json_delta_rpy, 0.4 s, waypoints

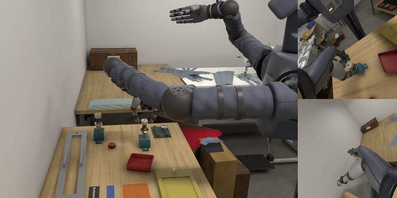R 462 -292 461, 91 37 -17, 37 -93 -4, 96, tips 15 -12 123, 21 106 124, 4 106 125, -13 107 122, -28 104 102. L 534 51 106, 0 0 -100, 94 34 0, 33, tips 15 -22 124, 23 -71 125, 6 -71 125, -10 -40 66, -21 -39 60. Base. Camera 345 1055 545, 16 -93 -33, -98 -17 1

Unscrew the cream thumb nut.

{"right": {"position": {"x": 0.0, "y": 0.2, "z": 0.0}}, "left": {"position": {"x": 0.2, "y": -0.1, "z": -0.1}, "rotation": {"roll": 0.0, "pitch": 0.0, "yaw": 0.1}, "grip": 0.20, "thumb": {"thumb_x": 0.1, "thumb_y": -7.4, "thumb_z": 0.0}, "index": {"index_x": 0.0, "index_y": 8.7, "index_z": 0.1}, "middle": {"middle_x": 0.0, "middle_y": 8.7, "middle_z": 0.1}, "ring": {"ring_x": 0.0, "ring_y": 0.0, "ring_z": 0.1}, "little": {"little_x": 0.2, "little_y": 0.0, "little_z": 0.1}}, "base": {"forward": -0.1, "left": 0.0, "turn_left": 0.0}}
